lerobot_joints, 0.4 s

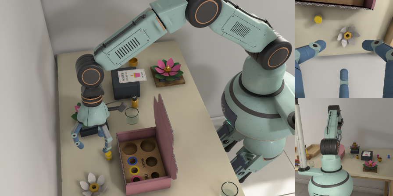R joints -11 39 72 14 56 -62, 596 176 978, 5 24 -97, 41 88 24, 74, tips 0 -45 146, 39 23 146, -39 23 147. Torso joints 282. Base. Camera 573 826 1830, -15 -68 -72, -98 20 1
{"j1.pos": -11.1, "j2.pos": 39.4, "j3.pos": 72.5, "j4.pos": 14.0, "j5.pos": 56.2, "j6.pos": -61.6, "grip.pos": 52, "thumb_x.pos": 0.0, "thumb_y.pos": -44.6, "thumb_z.pos": 146.2, "index_x.pos": 38.7, "index_y.pos": 22.9, "index_z.pos": 146.3, "middle_x.pos": -38.7, "middle_y.pos": 22.8, "middle_z.pos": 146.5, "t1.pos": 281.8, "forward.pos": 0.0, "left.pos": 0.0, "turn_left.pos": 0.0}

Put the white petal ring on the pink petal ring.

{"j1.pos": -19.2, "j2.pos": 57.3, "j3.pos": 49.4, "j4.pos": -2.2, "j5.pos": 66.1, "j6.pos": -49.1, "grip.pos": 52, "thumb_x.pos": 0.0, "thumb_y.pos": -44.6, "thumb_z.pos": 146.1, "index_x.pos": 39.3, "index_y.pos": 23.3, "index_z.pos": 146.3, "middle_x.pos": -38.6, "middle_y.pos": 22.8, "middle_z.pos": 146.5, "t1.pos": 281.8, "forward.pos": 0.0, "left.pos": -0.1, "turn_left.pos": 0.0}
